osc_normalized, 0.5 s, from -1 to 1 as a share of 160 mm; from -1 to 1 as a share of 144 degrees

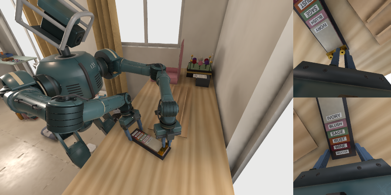R 357 65 17, 29 -1 -96, -5 -100 -1, 79. L 537 75 42, 1 0 -100, 69 72 0, 16. Base. Camera 699 -300 563, -49 68 -54, 82 57 -3

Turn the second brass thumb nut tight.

[0.000, 0.000, 0.000, 0.000, 0.000, 0.000, -0.34, 0.001, -0.003, -0.001, 0.002, -0.002, 0.008, 0.44, 0.000, 0.000, 0.000]
